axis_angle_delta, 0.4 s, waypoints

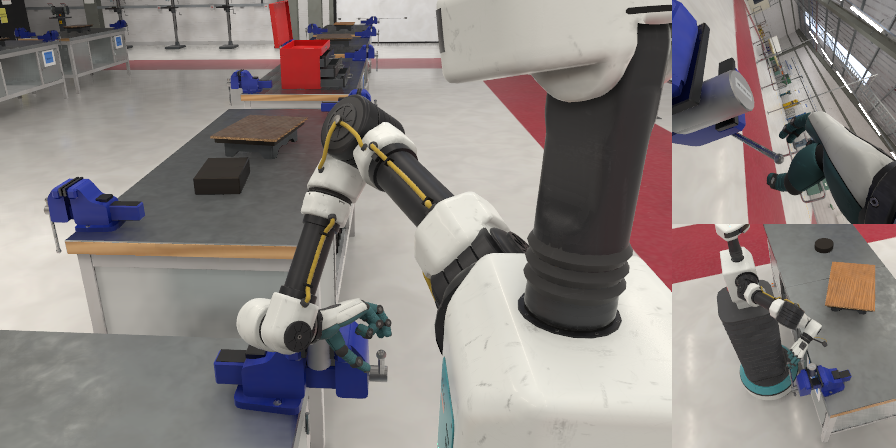R 141 -478 1050, -65 -6 -75, -40 -82 42, 57, tips 15 11 125, 24 83 126, 6 84 125, -10 40 65, -22 40 58. Camera 120 363 1639, 9 -92 -39, -100 -9 -2

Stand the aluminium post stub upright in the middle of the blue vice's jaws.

position: 5.0 -1.5 4.3; rotation: 0.70 -0.14 0.70 11.2; gripper: 6.0; thumb: 0.0 -0.2 0.0; index: 0.0 0.1 0.0; middle: 0.0 0.1 0.0; ring: 0.0 0.0 0.0; little: 0.1 -0.1 0.2
